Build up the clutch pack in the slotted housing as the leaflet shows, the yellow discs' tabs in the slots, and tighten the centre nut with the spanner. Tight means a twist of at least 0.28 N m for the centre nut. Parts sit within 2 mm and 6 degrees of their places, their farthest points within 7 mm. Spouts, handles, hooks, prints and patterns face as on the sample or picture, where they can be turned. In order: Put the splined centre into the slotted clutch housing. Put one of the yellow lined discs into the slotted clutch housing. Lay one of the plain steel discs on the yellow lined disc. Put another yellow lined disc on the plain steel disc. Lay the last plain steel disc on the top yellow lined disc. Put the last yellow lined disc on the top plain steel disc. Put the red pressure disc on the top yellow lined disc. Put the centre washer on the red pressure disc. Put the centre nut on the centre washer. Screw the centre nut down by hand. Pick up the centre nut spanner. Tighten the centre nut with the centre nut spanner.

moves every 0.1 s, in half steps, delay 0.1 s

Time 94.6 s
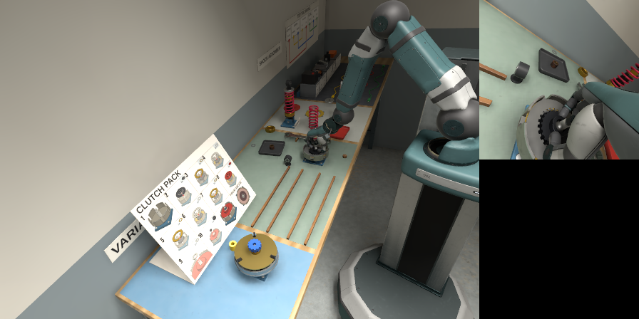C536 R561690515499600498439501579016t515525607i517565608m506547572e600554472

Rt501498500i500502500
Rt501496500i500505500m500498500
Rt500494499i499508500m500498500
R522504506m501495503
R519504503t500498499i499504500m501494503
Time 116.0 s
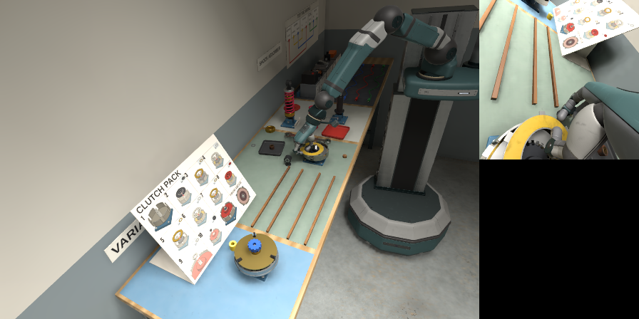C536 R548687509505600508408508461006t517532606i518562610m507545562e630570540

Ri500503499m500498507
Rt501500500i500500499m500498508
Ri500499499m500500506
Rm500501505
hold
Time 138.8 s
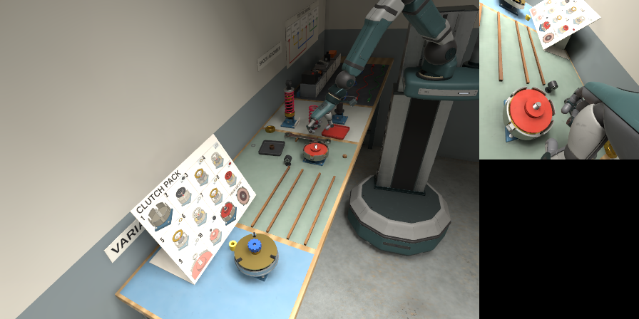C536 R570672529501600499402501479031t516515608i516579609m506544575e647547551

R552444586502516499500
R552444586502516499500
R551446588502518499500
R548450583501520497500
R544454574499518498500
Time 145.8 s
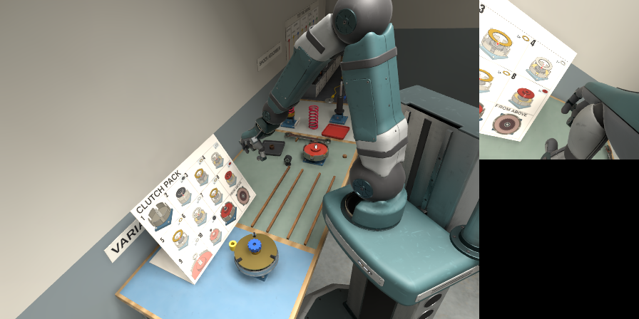C536 R497649461500600498440501580031t516515608i516579609m506544575e553530394

R500500500 B500500455
B500500469
B500500482
R500500500
R498500498
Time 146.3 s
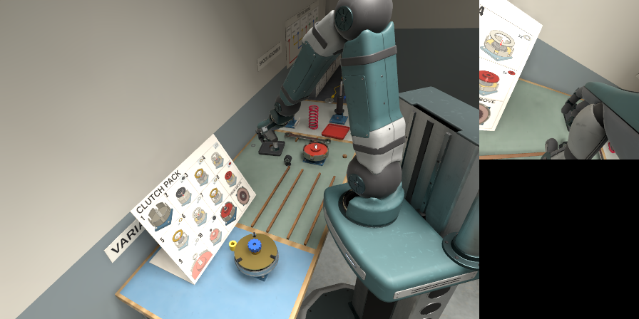C536 R509649472500600498453501588031t516515608i516579609m506544575e555530397

hold
hold
hold
R497506514500502500500t500504499i500496499
R494514532
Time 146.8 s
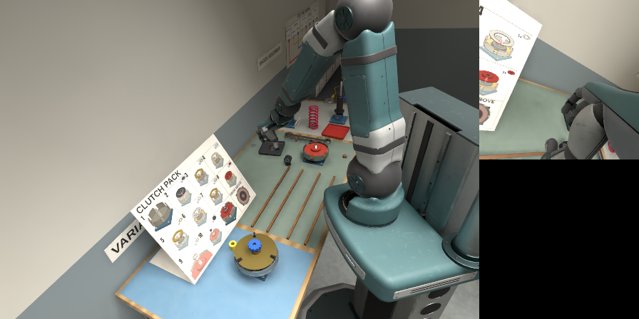C536 R509649472500600498453501588031t516515608i516579609m506544575e555530397

R490526553500504500500
R487532569500506502500t500502499
R486538583502508502500t500504499i500496499m501500499
R483542595502508502500i501497500m501500500
R483546601502510502500t501503499i501495498m500500499
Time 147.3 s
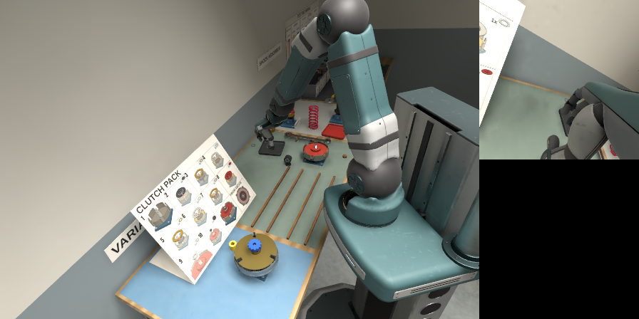C536 R506654484499600498456501590025t516519606i516575608m506544575e548535411

R483548601502510504500t501501500i500499500m500499500
R485548601504510504500t500501500i500496499m500500499
R485546601504508504500t500499501i500501501m500500501
R483546603504508504500
R483546603504508504500m500500501
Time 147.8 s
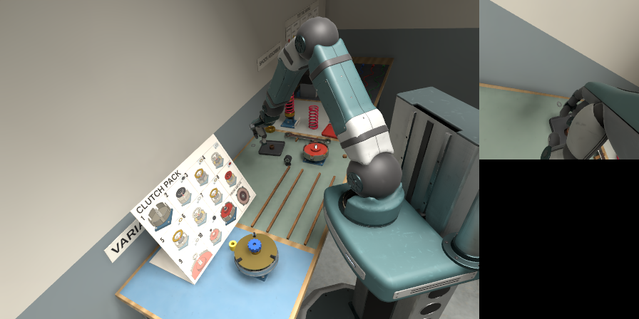C536 R501668512496600499464500593019t517523606i517569607m506544574e541550433

R483546601504508504500
R483546601504508504500
R483546601502506504500
R483546599502506502500
R486542591
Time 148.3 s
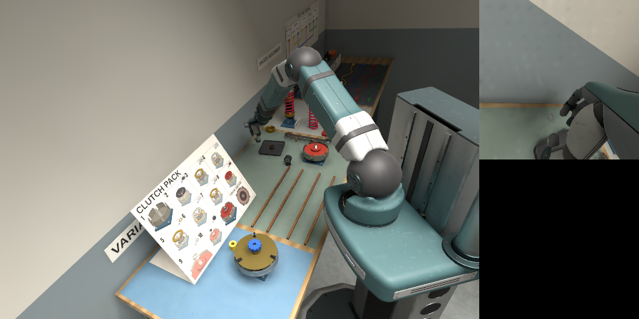C536 R496680539493600500471498596020t517522606i517571607m506544575e537572449

R489538575504504502500
R493534548
R496532524
R497520508
R500508502
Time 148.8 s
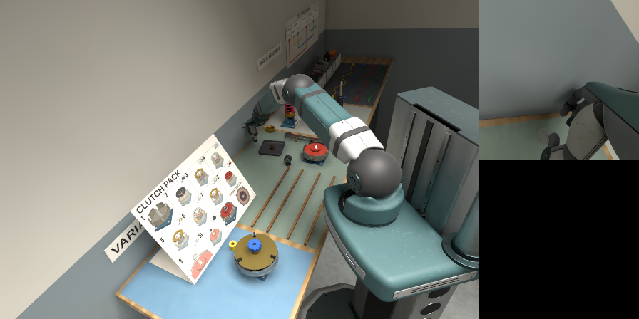C536 R493689555492600501473497596020t517522606i517571607m506544575e535592457

hold
hold
hold
hold
R500510500
R500522502
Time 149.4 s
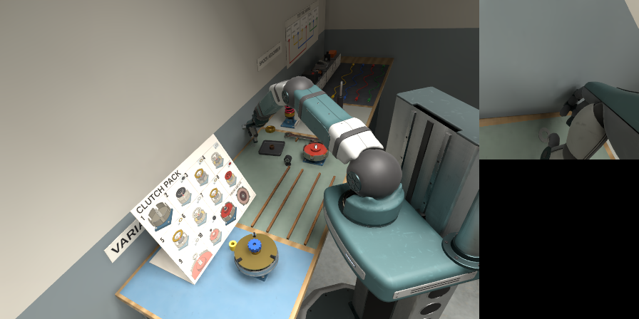C536 R493691555492600502473496596020t517522606i517571607m506544575e535593458

R500536502
R500540502
R500534502
R500526500
R500518500
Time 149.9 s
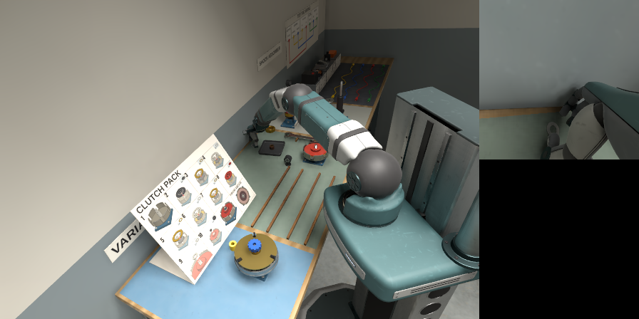C536 R493699556492600502473496596020t517522606i517571607m506544575e535600459

R500512500
R500506500
hold
Rt500505500i500495500
hold
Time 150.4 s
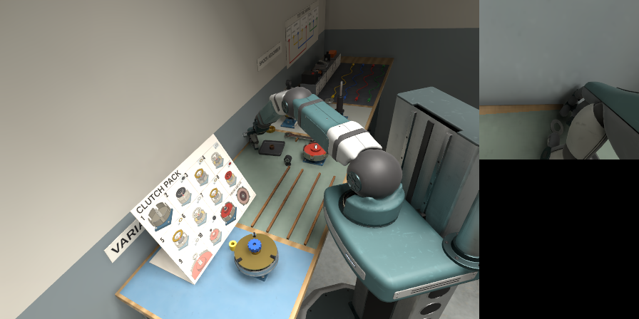C536 R493702556492600502473496596020t517522606i517571607m506544575e535602459

hold
Ri501495500
Ri501495500
Rt501502500
Rt501503500i500495500
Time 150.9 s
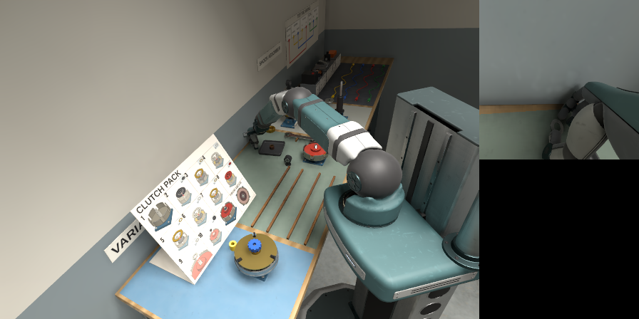C536 R493702556492600502473496596012t517526606i518563608m506544575e535602459

Rt501504500i500495500
Rt500504501
Rt500501500i500498499m500500499
Rt500503499i501496497m500500497
Rt500505498i501494496
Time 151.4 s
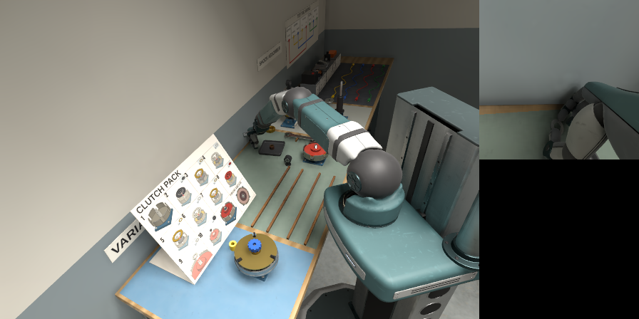C536 R493702556492600502473496596009t517529607i518562609m506544574e535602459

Rm500500497
Rt500504498m500500497
Rm500500497
Rm500500497
hold
R500504500m500500497
R500494500
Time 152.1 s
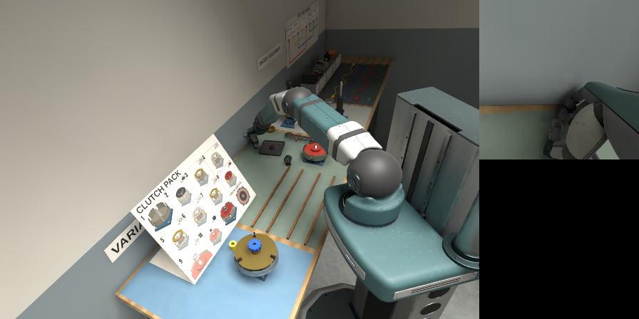C536 R493702556492600502473496596008t518530607i518562608m506544568e535602459

R502482498
R515466491m500500497
R531456480500502500500
R552454468502506500500
R571458459504508502500m500501499
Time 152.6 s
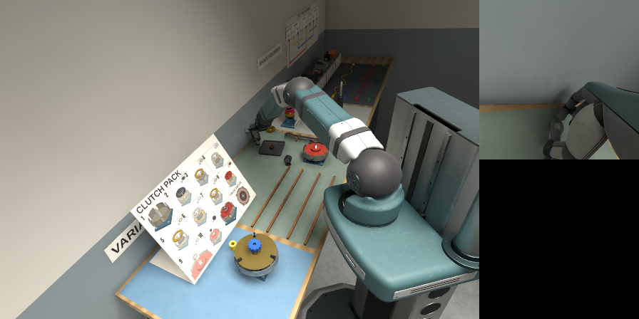C536 R496696554492600502474496596009t518530607i518562608m506544564e536594458

R584462450506510502500
R590468446508510503500
R592470444510512503500
R594472444512512503500
R592472444512512501500
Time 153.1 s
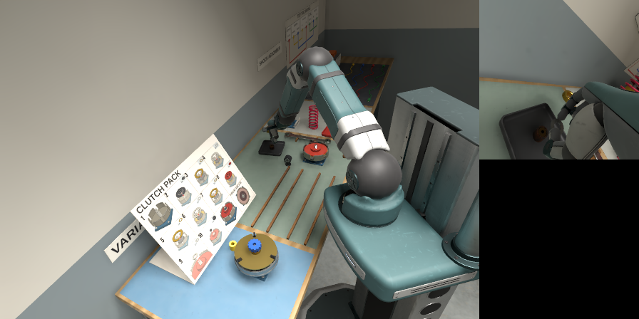C536 R519685540490599512485487598009t518530607i518562608m506545563e545571452

R594474442512512501500
R594476444512514501500
R594478444510516501500
R594482444510516501500
R594488444510516499500
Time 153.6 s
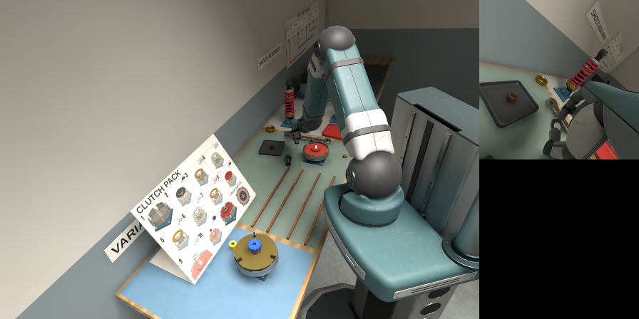C536 R543678525491597524497476597009t518530607i518562608m506545563e556558445

R586496450506516498500
R571502459502514500500
R550514473502510500500
R529522486
R514516495500502498500
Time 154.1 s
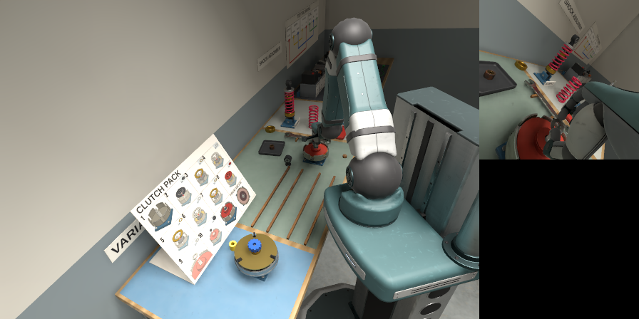C536 R560678515494595529508471595009t518530607i518562608m506545563e565554442

hold
R502500500
R500500500
hold
R500504500498500500500t498504497
R500506500
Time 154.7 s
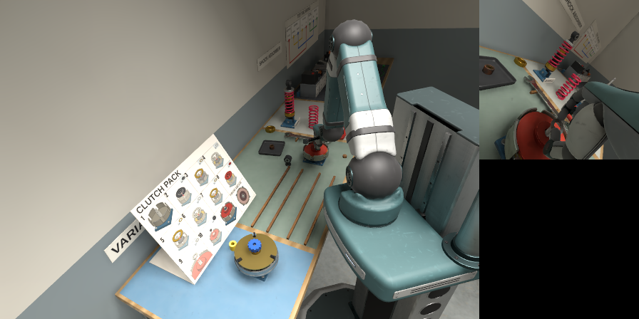C536 R562681515495595529509471595009t518530607i518562608m506545563e565555443

R500508502498502502500
R500508502
R500508500
R500508500498500500500
R500504504
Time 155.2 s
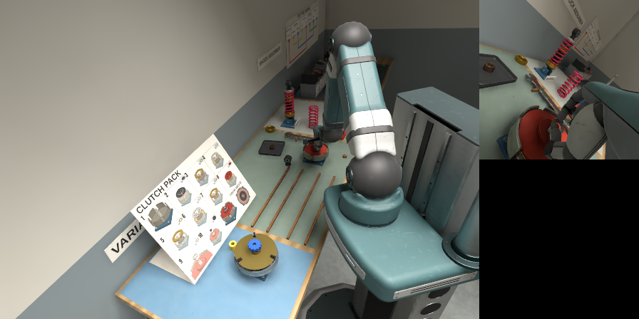C536 R562683515494596528510472596009t517530607i518562608m506545563e565557444

R499502508496500500500
R502502506486500501500
R502502506474500500500
R502504506466500500500
R500506506466500500500
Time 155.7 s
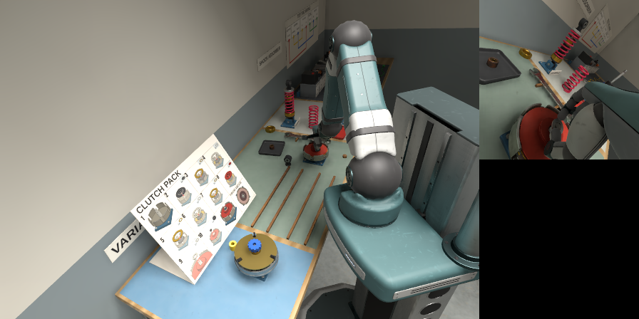C536 R562684515494598518510482598009t517530607i518562608m506545563e565556443

R500506504478500500500
R502506502
R502508502
R500508500
R500508500
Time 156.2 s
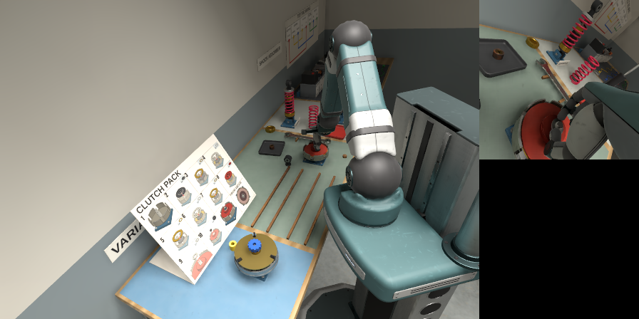C536 R562685515494600502510499600009t517530607i518562608m506545563e565556443

R500508500
hold
hold
R500500500
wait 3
Rt500502499i501496499
Rt500501500i500499500
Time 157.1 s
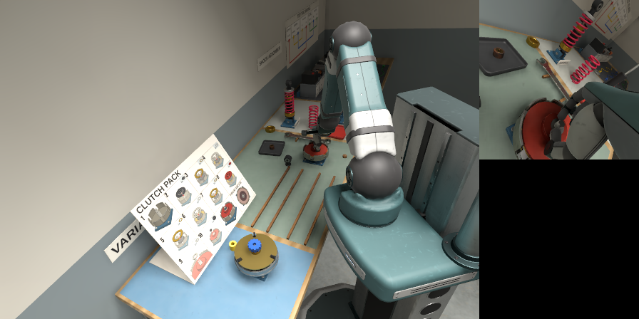C536 R562686515494600502510498600009t517530607i518562608m506545563e565557444

Rt500498500i500502500
Rt499496501i499504500
Rt499493500i499508499m500500502
Rt500493501m500499506
Rt501494501m500500506
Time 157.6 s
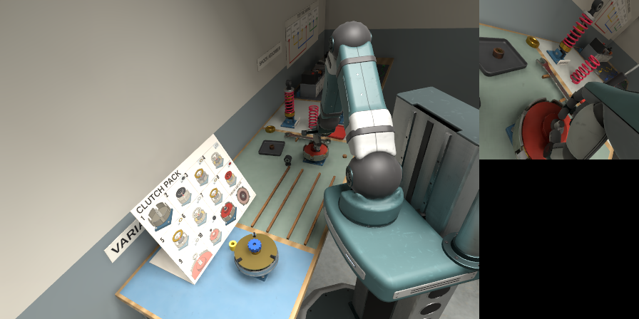C536 R562686515494600502510498600014t516527607i517566608m506545563e565556444

Rt501496499i500501500m500500506
Rm500500505
Rm500499505
R500496500t500502500
R500484500t500503500
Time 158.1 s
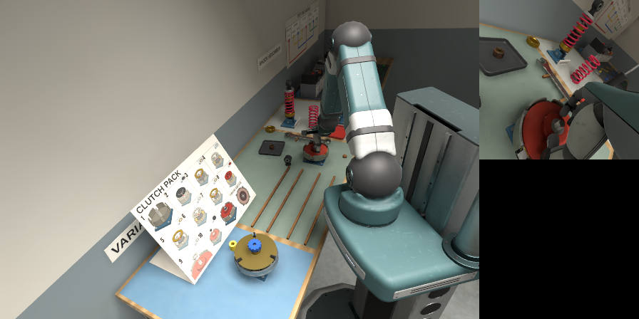C536 R562686515494600502510499600022t517521606i517570608m506544572e565557444

R500468494
R501452482
R502444468
R501442462
R501448464
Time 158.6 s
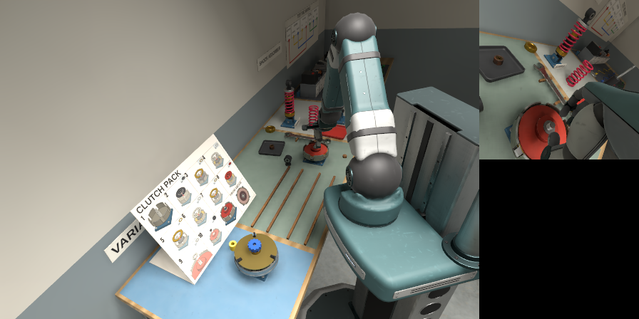C536 R562677512494600502510498600019t517523606i517570608m506543574e565549437

R500460472
R501472480
R501486490
hold
hold
